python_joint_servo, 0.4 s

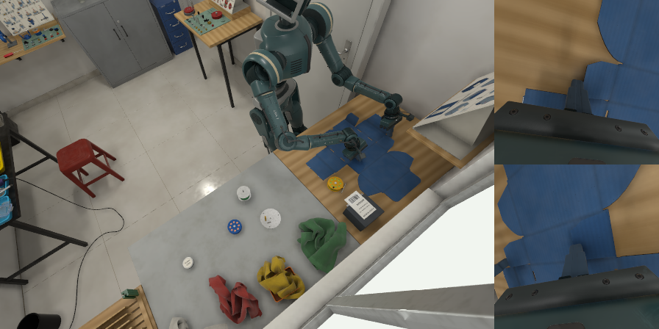R joints 48 24 -70 80 40 -57 75, 554 -71 26, 42 23 -88, -25 -90 -35, 0. L joints 36 0 -12 61 9 -76 -5, 614 158 27, 33 -8 -94, -26 -97 -1, 0. Torso joints 471. Base. Camera 602 -867 1116, -40 33 -86, 77 63 -11
right.servo_j([0.835, 0.423, -1.228, 1.393, 0.706, -1.002, 1.306])
right.gripper.move(0.000)
left.servo_j([0.632, 0.007, -0.211, 1.065, 0.150, -1.334, -0.084])
left.gripper.move(0.000)
torso.move(0.471)
base.move(0.000, 0.000, 0.000)

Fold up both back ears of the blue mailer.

right.servo_j([0.833, 0.420, -1.230, 1.382, 0.709, -0.996, 1.301])
left.servo_j([0.639, -0.002, -0.215, 1.066, 0.145, -1.345, -0.076])
